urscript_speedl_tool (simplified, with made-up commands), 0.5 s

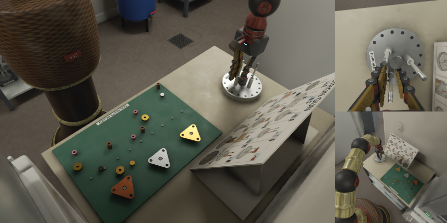R 269 599 651, 0 100 0, 65 0 -76, 20. Base. Camera 666, 2 78 63, 100 -2 0

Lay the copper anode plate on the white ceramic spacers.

speedl(in_tool([-0.001, 0.000, -0.146, 0.00, 0.00, 0.00]), a=5)
rq_move(139)
set_base([0.000, 0.000, 0.000])
